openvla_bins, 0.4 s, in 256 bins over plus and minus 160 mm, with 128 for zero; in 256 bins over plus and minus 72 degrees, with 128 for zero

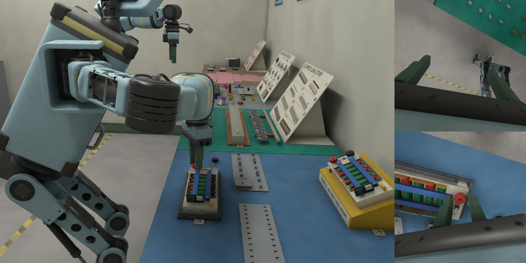R -4 91 985, -2 95 32, -41 -30 86, 29. L -116 -343 1577, -2 95 32, 16 32 -93, 110. Base. Camera 1257, 2 -95 -32

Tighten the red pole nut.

128 128 128 128 100 118 34 128 128 128 128 128 128 255 128 128 128
